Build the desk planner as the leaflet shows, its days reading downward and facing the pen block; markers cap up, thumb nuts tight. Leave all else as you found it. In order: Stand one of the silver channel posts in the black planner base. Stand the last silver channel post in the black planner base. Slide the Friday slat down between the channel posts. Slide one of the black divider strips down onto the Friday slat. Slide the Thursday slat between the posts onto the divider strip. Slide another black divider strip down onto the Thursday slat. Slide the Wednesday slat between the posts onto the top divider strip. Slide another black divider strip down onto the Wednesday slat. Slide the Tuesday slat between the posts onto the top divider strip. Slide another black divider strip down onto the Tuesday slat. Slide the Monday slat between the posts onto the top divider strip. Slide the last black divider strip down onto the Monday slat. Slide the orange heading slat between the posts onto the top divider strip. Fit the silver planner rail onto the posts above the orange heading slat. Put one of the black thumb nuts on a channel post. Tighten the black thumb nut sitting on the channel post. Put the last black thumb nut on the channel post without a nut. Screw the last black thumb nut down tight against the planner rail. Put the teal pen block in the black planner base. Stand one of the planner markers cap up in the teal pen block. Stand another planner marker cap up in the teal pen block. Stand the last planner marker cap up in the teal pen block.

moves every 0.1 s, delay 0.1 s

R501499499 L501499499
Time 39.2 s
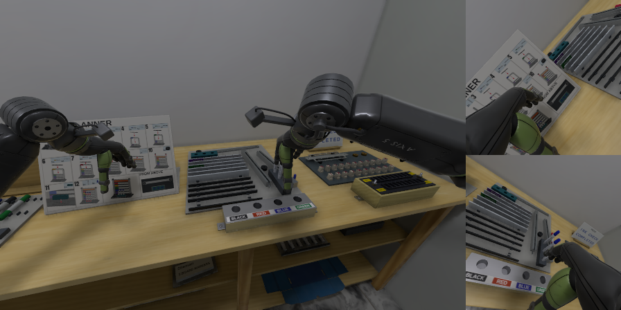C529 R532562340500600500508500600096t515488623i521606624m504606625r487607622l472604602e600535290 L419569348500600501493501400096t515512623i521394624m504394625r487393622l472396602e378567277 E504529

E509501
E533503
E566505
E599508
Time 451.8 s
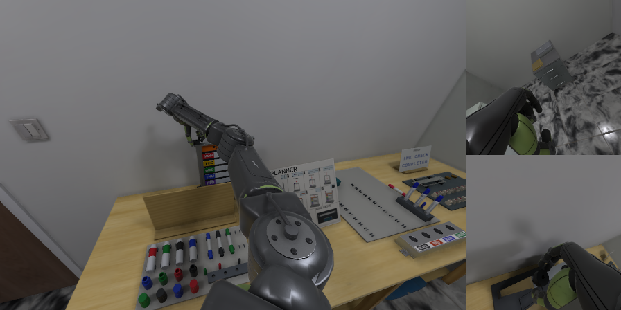C531 R458588426503600501548498587039t515520624i524573625m506574625r490539564l478539558e505558358 L330580148503600502590497543019t517477606i517429608m506456574r490460566l479461560e418551124 E434531

R501498499499455501500r500501501e542501502
R501498499499454501500r500501501l501500501
R501498499499454501500r500501501
R500498500499454501500
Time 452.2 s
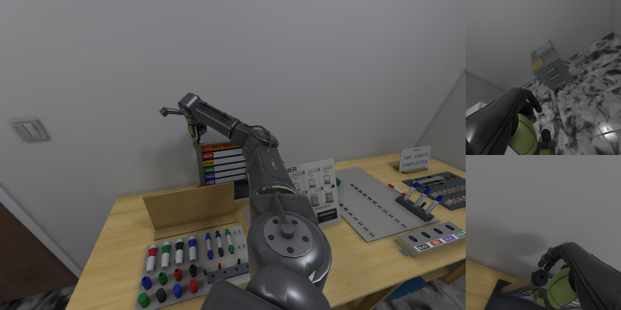C531 R458588425503600500484500599039t515520624i524573625m506574625r490540565l478539559e522559359 L329580148502600502590497543019t517477606i517429608m506456574r490460566l479461560e418551124 E434531

R500498500499454501500
R501498500500456501500
R501498500500458501500
R501498500500467501500
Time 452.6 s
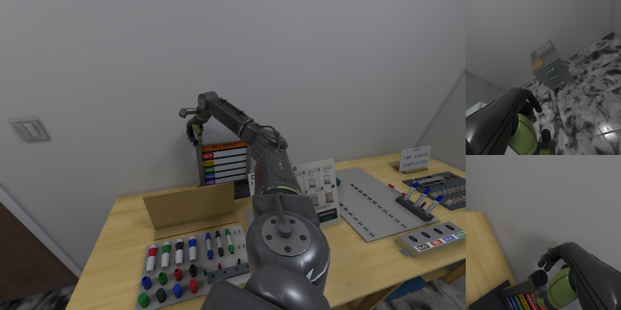C531 R458587426502600500425502566039t515520624i524573625m506574625r490540566l479539560e526559359 L329580148503600502590497543019t517477606i517429608m506456574r490460566l479461560e417551124 E434531

R501499499500479501500
R501499498501489500500
hold
R502498499
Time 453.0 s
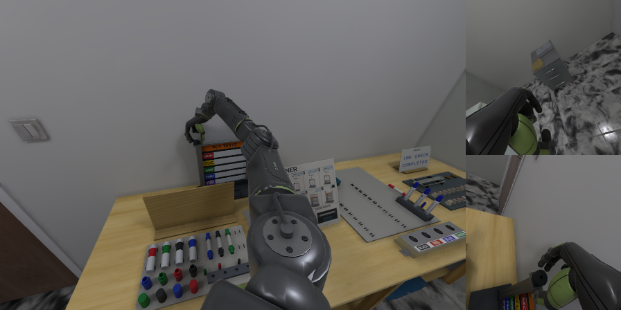C531 R458587425501600500407501536039t515520624i524573625m506574625r490540566l479539560e520558359 L329580148503600502590497543019t517477606i517429608m506456574r490460566l479461560e418551124 E434531

hold
Rt500504500i500495500m501496500
Rt500510500m501490500
Ri500495500m500494500
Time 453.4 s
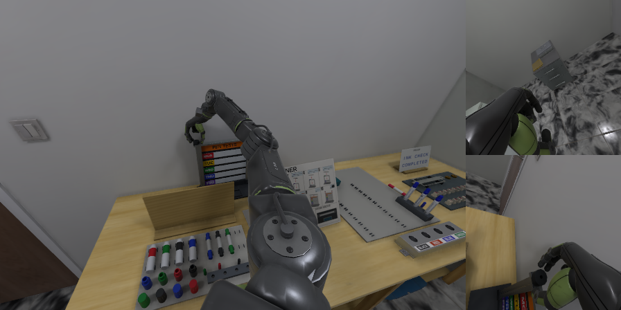C531 R458587426501600500407501536037t515521624i524572625m506573625r490540566l479539560e520558359 L329580148502600502590497543019t517477606i517429608m506456574r490460566l479461560e418551124 E434531

Rt500503500i500495500m500495500
Rt501501500i499498500m500499500
Rt501511497i499494498m500494498r500500498l500500498
Rt502522493i498491497m499490496r500500497
Rt503525491i499489496m499489495r500500497l501500497
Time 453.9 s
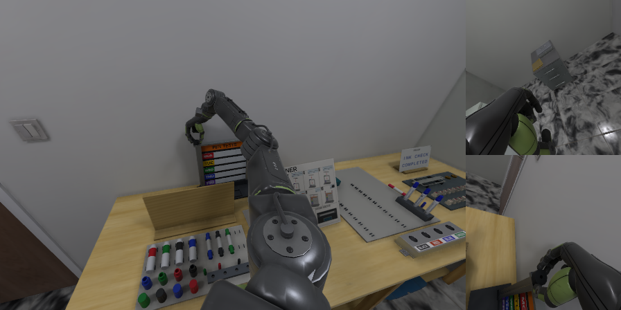C531 R458587426501600500407501536023t515528624i524566625m506565625r490540564l479539558e520558359 L329580148503600502590497543019t517477606i517429608m506456574r490460566l479461560e418551124 E434531

R501499499500501500500t503525491i498487496m499488495r500500497
R501498499500506500500t503524492r500500497l501501497
R501498499500514500500r500500497
R501499499500526500500r500500497l500500498e519499500
R501499499500537500500r500501497l500500498
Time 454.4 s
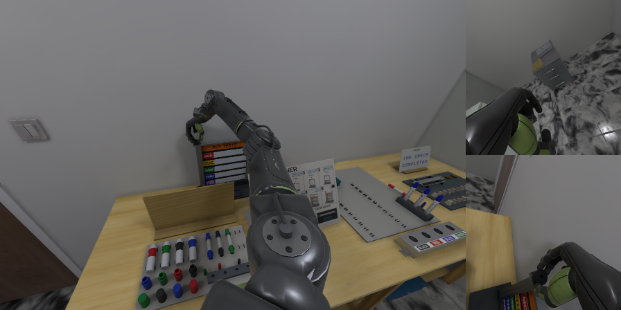C531 R458587426502600500411501545022t514529624i523566625m506565625r490540561l479540555e522559359 L329580148503600502590497543019t517477606i517429608m506456574r490460566l479461560e418551124 E434531

R500498499500543500500
R499499499500545500500t503526490i499487496m500488495r500501498l500501498
R499499499500546501500t504528489i498485496m500486495
R500499500501546501500r500501498
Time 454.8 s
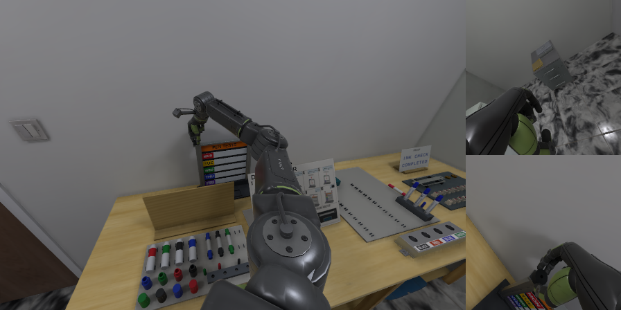C531 R458587426502600500453501588022t514529624i524566625m506565625r490541558l479540553e526559359 L329580148502600502590497543019t517477606i517429608m506456574r490460566l479461560e417551124 E434531

R501499500500546500500m500486494l500501499
R501499499500546500500t504526490i498486495m500487494r499501499
R500499499500545500500t503524492i499488496m499488495r499502499l500501499e454493497 Le499499501
R500500499500543500500t503522493i499489497m499489496
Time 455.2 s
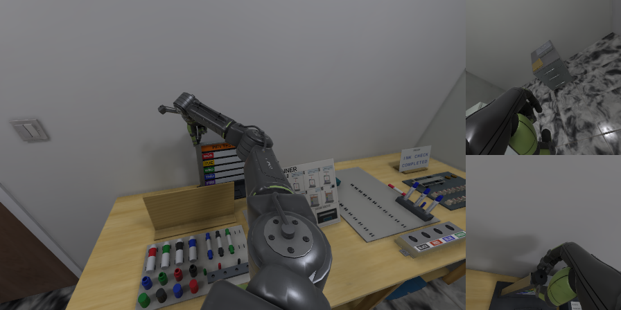C531 R458587426501600500519499598021t514529624i523566625m507565625r490542556l478541551e514559359 L329580148503600502590497543019t517477606i517429608m506456574r490460566l479461560e418551124 E434531

R501499499500533499500t503520493i499490497m499490496
R501499498499522499500t503519494
R502500498499511500500t503518494i498491497m500491496
R502499499500504500500t503520494i498490497m500490496
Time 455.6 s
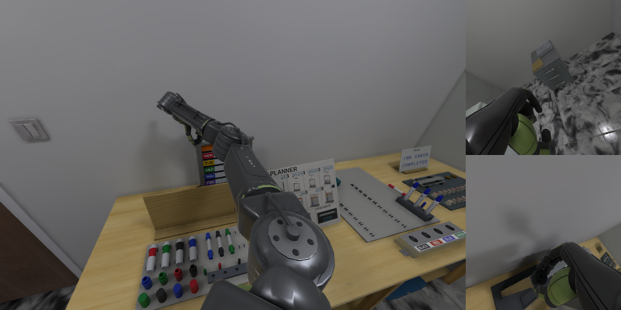C531 R458587426502600500564499577022t514529624i524566625m506565625r490543555l478542551e498555356 L329580148503600502590497543019t517477606i517429608m506456574r490460566l479461560e418551124 E434531

Rt503521493
R501499499t504525491i499488496m500488495
Rt503521493i499490497m500490496
Rt501508498i499496499m500496499
Rt500499500i499501500m500501500
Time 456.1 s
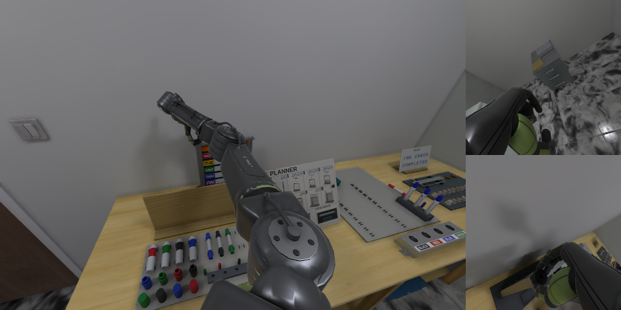C531 R458587426502600500567499575022t514528624i524566625m506565625r490543555l478542551e496555356 L329580148502600502590497543019t517477606i517429608m506456574r490460566l479461560e418551124 E434531

Rt500497500i500503500m500503500
Rt500496500i500505500m500505500
Rt500493500i500507500m500508500r500499502l500499501
Rt501495500i500504500m500506500r500498506l501498505
Rm500503500r500498504l500498504
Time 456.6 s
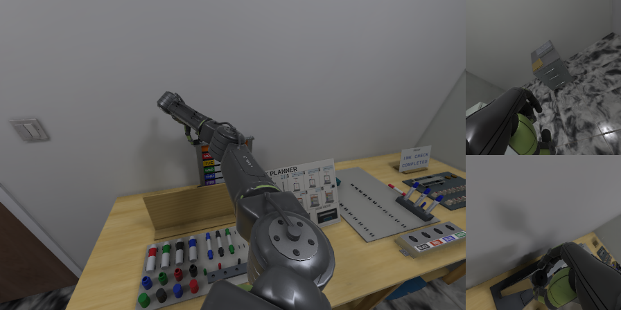C531 R458587426502600500567499575033t514523624i524571625m506570625r490543556l478542551e496555356 L329580148503600502590497543019t517477606i517429608m506456574r490460566l479461560e418551124 E434531

R501499499500499500500r500499507l500500504
R501499499500494500500t500500501r500499505l501499504
R501499499500486500500r500499505l501499504
R502499500500474501500r500500502
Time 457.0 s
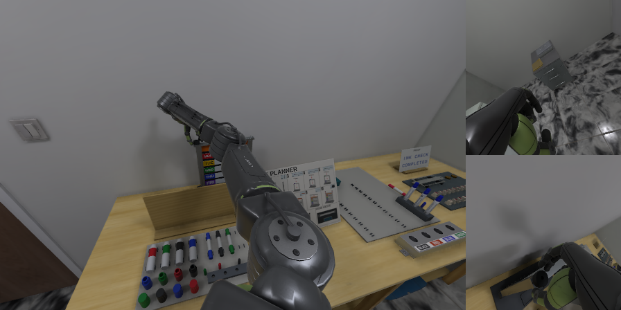C531 R458587426502600500564499577038t515520624i524573625m506573625r490541564l478540557e497556356 L330580148503600502590497543019t517477606i517429608m506456574r490460566l479461560e418551124 E434531

R502499500499463501500r500500501
R502499499499457500500
R501499499500455500500
R501499499500454501500e537499501
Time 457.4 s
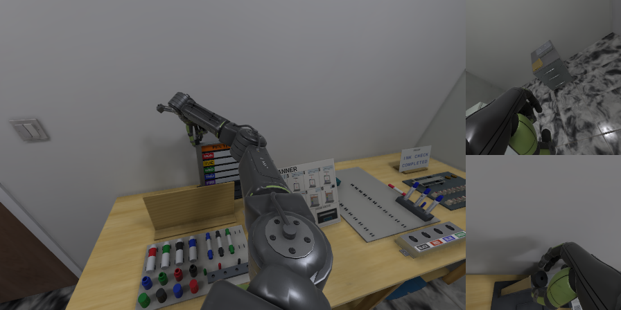C531 R458587426502600500518500598038t515520625i524573625m506573625r490540566l478539559e514559359 L330580148503600502590497543019t517477606i517429608m506456574r490460566l479461560e418551124 E434531

R501498499499454501500
R501498499499454501500
R501498499500455501500
R501499500500456501500
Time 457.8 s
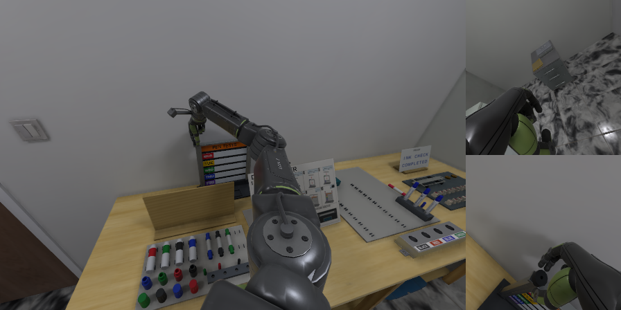C531 R457587426502600500451501587038t515520625i524573625m506573625r490540566l478539559e526559359 L329580148502600502590497543019t517477606i517429608m506456574r490460566l479461560e418551124 E434531

R501499500500458501500
R500499499500467500500
R500498499501478500500
R501498499501489500500
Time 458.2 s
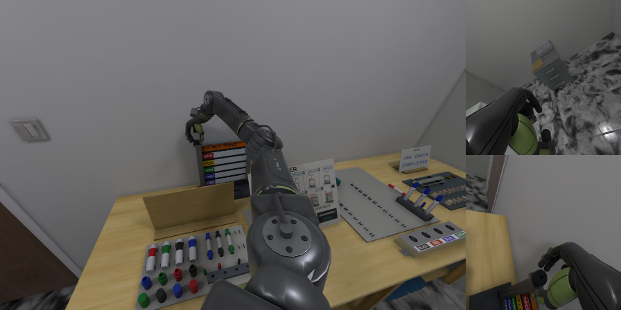C531 R457587426501600500411501545038t515520625i524573625m506573625r490540566l478539559e522558359 L329580148502600502590497543019t517477606i517429608m506456574r490460566l479461560e417551124 E434531

hold
R502499499500500500500
hold
R501499499
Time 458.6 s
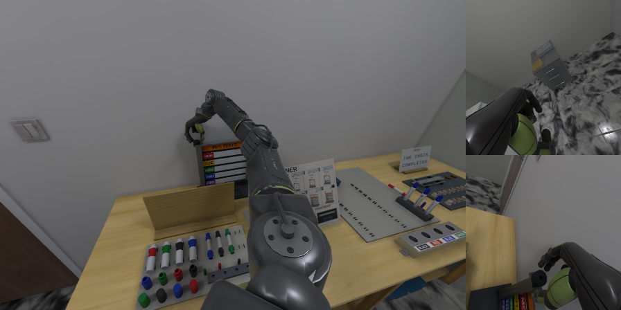C531 R458587426501600500407501536038t515520625i524573625m506573625r490540566l478539559e520558359 L329580148503600502590497543019t517477606i517429608m506456574r490460566l479461560e418551124 E434531

hold
hold
R500499500
hold
R501498499
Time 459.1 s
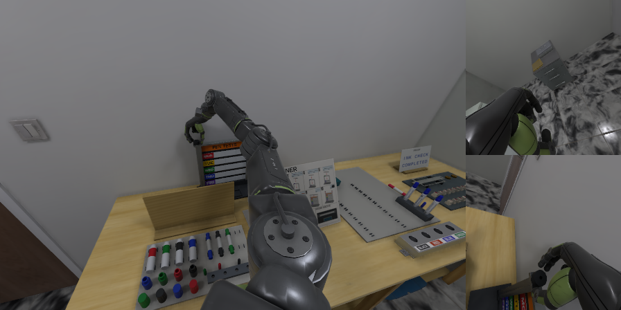C531 R457587426501600500407501536038t515520625i524573625m506573625r490540566l478539559e519558359 L329580148503600502590497543019t517477606i517429608m506456574r490460566l479461560e418551124 E434531

hold
hold
Rt500506500i500491500m500490500
hold
Rt500506500i500495500m500495500
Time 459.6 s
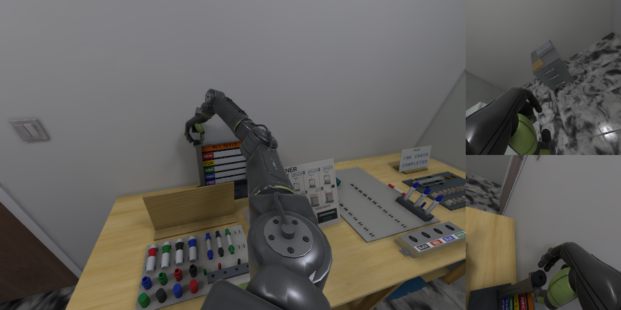C531 R457587426501600500407501536035t515522625i524571625m506571625r490540566l478539559e519558359 L329580148503600502590497543019t517477606i517429608m506456574r490460566l479461560e418551124 E434531

Rt500505500i500497500m500498500
Rt501511497i499496499m500496498r500500499
Rt502521493i499490497m499489496r500500497l501501498
Rt503529489i498485495m499486494
Rt503527490r500500497l501501497
R501499499500503500500t504527490i497484495m500487495r500500497
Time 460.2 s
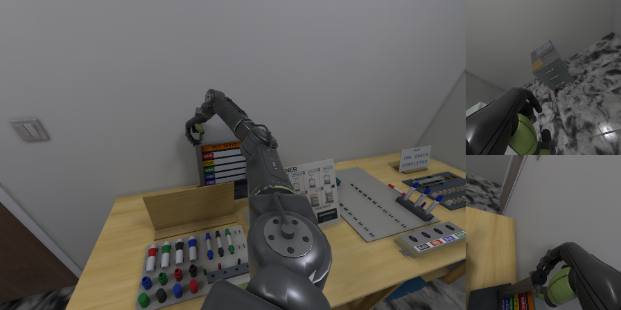C531 R457587426501600500407501536021t514528624i524565625m506564625r490540564l479540557e519558359 L329580148503600502590497543019t517477606i517429608m506456574r490460566l479461560e418551124 E434531

R501499499500510500500t504524492i498486496m500488496l500500498
R501498499500520500500t503516495i498489497m500492497r500500497l500500498
R501499499500532500500t503514496i499492498m500493498l500500498
R500499499500541500500t503512497i498493498m500495498r500501497l500501498
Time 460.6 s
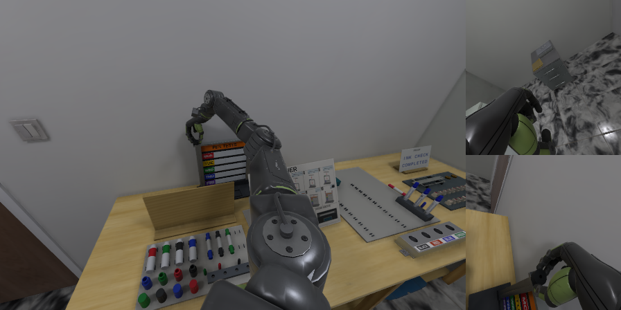C531 R458587426502600500413501550021t514528624i524565625m506563625r490540561l479540555e523559359 L329580148503600502590497543019t517477606i517429608m506456574r490460566l479461560e418551124 E434531

R500499498500544500500t503512497r500501497l500501498e504498500
R500499498500546500500t503513497l500501498 Le499503501
R500499500500546500500t503516496i499492498m499493498r500501498
R499499500500546500500t503519495i499490497m499492497l500501499
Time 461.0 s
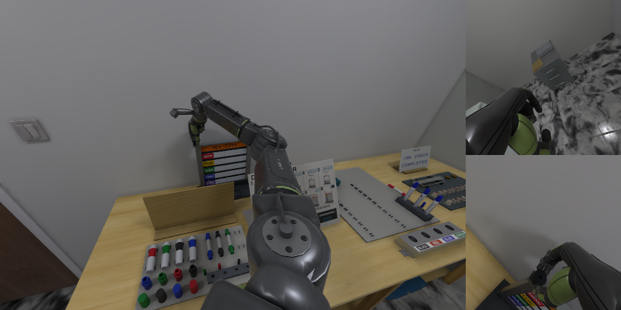C531 R458587426502600500461501592023t515526624i523565625m507563625r490541557l478541552e525559359 L329580148502600502590497543019t517477606i517429608m506456574r490460566l479461560e417551124 E434531

R500499500500546500500r500501499e465496501
R500500499500546500500r500502499
R501500499500545500500t503518495m500493497
R501500498500539500500
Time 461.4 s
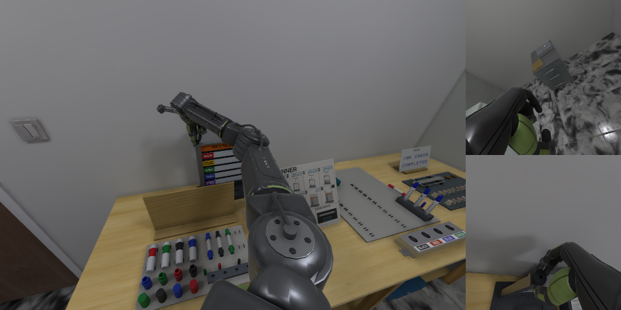C531 R457587426501600500528500596022t514527624i524565625m506563625r490542556l478542551e511558359 L329580148502600502590497543019t517477606i517429608m506456574r490460566l479461560e417551124 E434531

R501499498500527500500t503517495i498491497
R501499499500516500500
hold
hold
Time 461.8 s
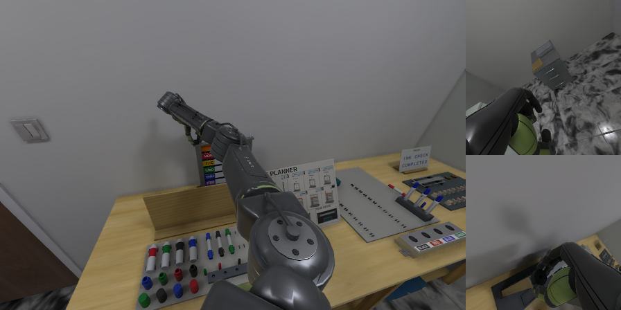C531 R458587426501600500565499576022t514527624i524565625m506563625r490543556l478542551e497556356 L330581148503600502590497543019t517477606i517429608m506456574r490460566l479461560e418551124 E434531

Rt503519495i499489497m500492497
Rt503520494
Ri498489497
Rt502511497i498494498m500495498
Rt500501500i500499500m500499500
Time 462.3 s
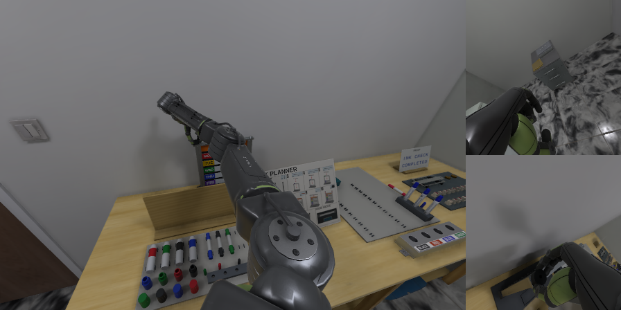C531 R457587426501600500566499575022t514527624i524565625m506563625r490543556l478542551e496556356 L329580148503600502590497543019t517477606i517429608m506456574r490460566l479461560e418551124 E434531

Rt500498500i500502500m500502500
Rt500496500i500504500m500504500
Rt500495500i500506500m500507500r500499502l500499501
Rt500497500m500507500r500498504l501498503
Rt501499500m500504500r500496505l501498506
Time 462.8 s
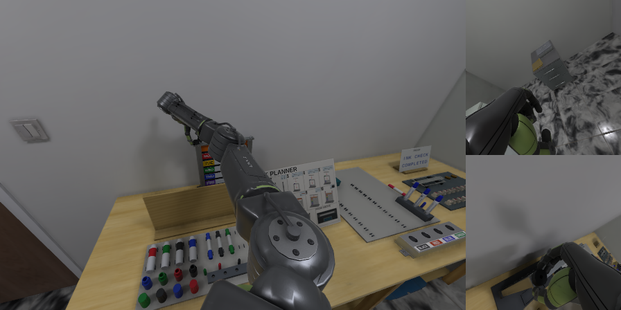C531 R457587426501600500566499575033t514522624i524570625m506569625r490543557l478541552e496555356 L329580148503600502590497543019t517477606i517429608m506456574r490460566l479461560e418551124 E434531

Rt501501500r500498506l500499504
R501499499500497500500r500500504l500500502
R501499499500491500500r500501503l500500502
R502499499500481500500r500500502
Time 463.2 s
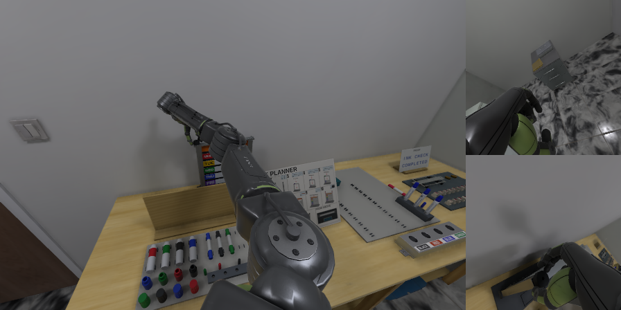C531 R457587426501600500563499577034t515522624i524572626m506571625r490540563l478540556e497556356 L330580148503600502590497543019t517477606i517429608m506456574r490460566l479461560e418551124 E434531

R502499500500468500500r500500502
R502499500499460500500r500500502l500500501e544504506
R502498499499456500500
R501498499499455501500l501500501
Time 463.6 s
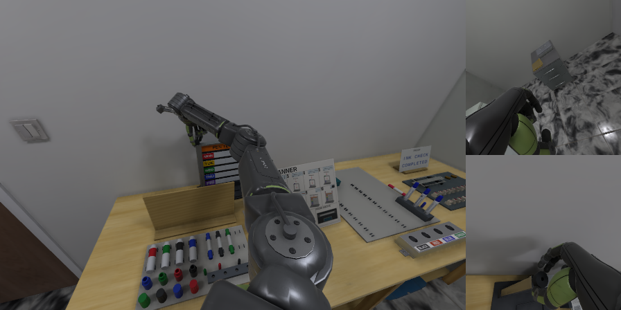C531 R457588426502600500518500598034t515522624i524572626m506571625r490540566l478540558e511558359 L330580148503600502590497543019t517477606i517429608m506456574r490460566l479461560e418551124 E434531

R500499499500455501500l501499501
R500499499500454501500
R501498499500454501500
R502498500500455501500
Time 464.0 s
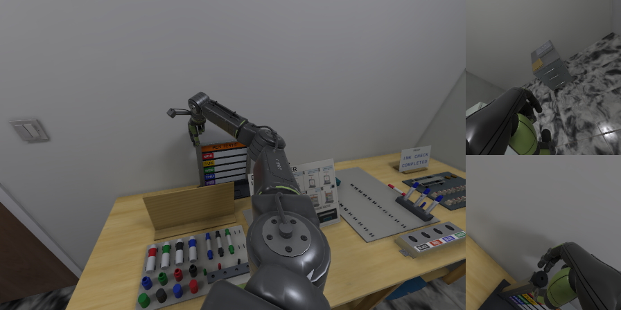C531 R457588426502600500452501588034t515522624i524572626m506571625r490540566l479539559e525559359 L329580148503600502590497543019t517477606i517429608m506456574r490460566l479461560e417551124 E434531

R501499500499456501500
R500499500500462500500
R500498499501473500500
R501498498500484500500
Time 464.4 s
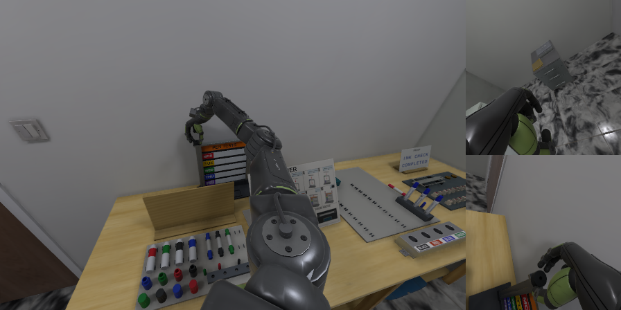C531 R457588426502600500411502545034t515522624i524572626m506571625r490540566l479539559e522559359 L329580148502600502590497543019t517477606i517429608m506456574r490460566l479461560e417551124 E434531

hold
R502499499
hold
hold
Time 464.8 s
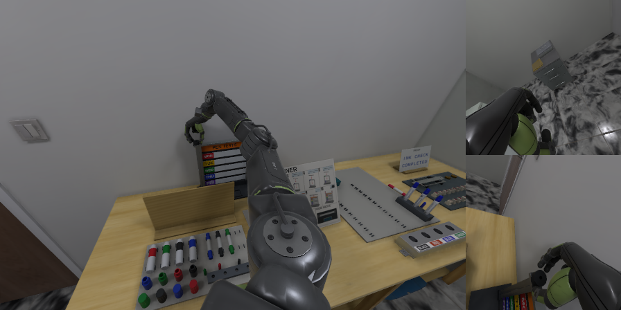C531 R457587426502600500407502537034t515522624i524572626m506571625r490540566l479539559e519558359 L329580148503600502590497543019t517477606i517429608m506456574r490460566l479461560e418551124 E434531

hold
Rt500505500i499494500m500496500
Rm500495500
Rt500505500i500494500m500495500
Rt500502500i500496500m500495500
